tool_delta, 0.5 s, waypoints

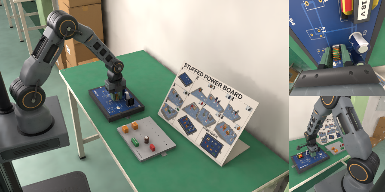R -135 854 1198, 1 100 0, 87 -1 50, 26. Base. Camera 1703, 1 58 82, 100 -1 0

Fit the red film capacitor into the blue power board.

R440498452500500500500 B500500499
